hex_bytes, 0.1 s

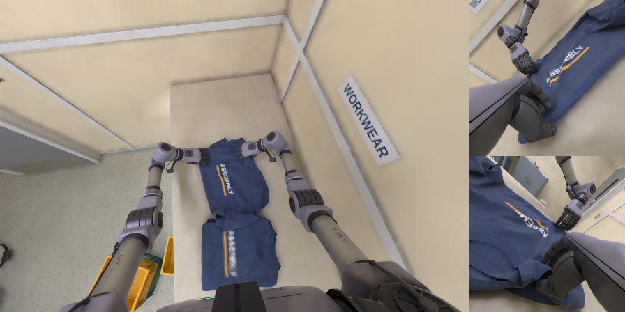R 67 834 317, -11 99 6, -99 -10 -12, 30, tips 15 24 124, 22 69 125, 5 70 125, -13 70 122, -33 70 110. L -199 836 285, 10 99 8, -99 11 -11, 29, tips 15 -25 124, 22 -69 125, 5 -69 125, -13 -69 122, -33 -70 110. Base. Camera 868, 0 93 36, 100 0 0

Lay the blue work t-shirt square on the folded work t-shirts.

7FC7FF7ED8008008009B87FF7DD8008028208008008248007FE8258007FB8258007FD7FF7EB800800800A298008258008017D28008007DA8007FF7DA8007F17DA800800800800
